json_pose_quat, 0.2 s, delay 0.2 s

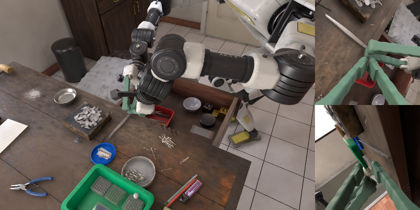R 790 308 185, 37 87 -32, -48 -12 -87, 18. L 763 333 201, 20 -50 -84, -30 -85 43, 1. Camera 798 868 762, -14 -68 -72, -97 25 -5
{"right": {"position": [0.790, 0.308, 0.185], "rotation": [0.581, -0.749, 0.318, 0.002], "gripper": 0.018}, "left": {"position": [0.763, 0.333, 0.201], "rotation": [0.246, 0.951, -0.124, 0.137], "gripper": 0.001}}

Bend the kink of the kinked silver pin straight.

{"right": {"position": [0.793, 0.304, 0.184], "rotation": [0.566, -0.728, 0.383, 0.048], "gripper": 0.028}, "left": {"gripper": 0.000}}
